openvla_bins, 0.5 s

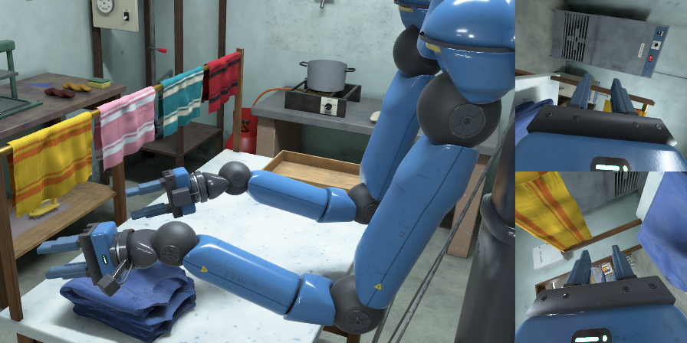R -260 67 1203, -94 24 -24, 16 94 30, 40. L -356 152 985, -98 14 15, -18 -93 -33, 38. Base. Camera 759, 5 -92 -39

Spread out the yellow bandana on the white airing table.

122 121 136 129 126 163 108 122 119 143 133 123 156 111 128 128 128
